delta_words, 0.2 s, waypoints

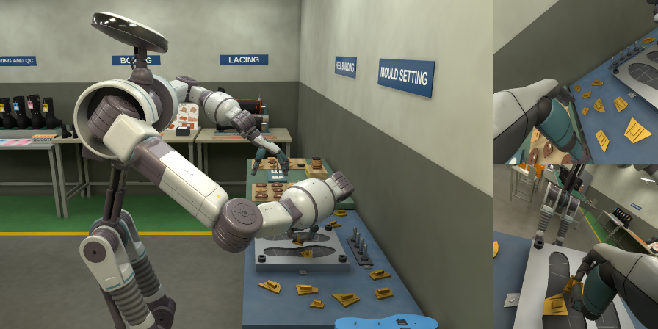R 185 659 1380, -5 100 2, -86 -5 50, 0, tips 24 44 133, 27 71 135, 9 56 78. L 100 519 1789, 0 100 1, -100 0 0, 119, tips 21 14 152, 30 -130 154, 6 -130 154. Base. Camera 1547, 0 26 97, 100 1 0

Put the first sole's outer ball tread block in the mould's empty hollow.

R right 15 up 1 away 65 tipaway 1 ccw 13 open 1t501508497i501491495m500500500 L down 1 tipaway 0 B500500500
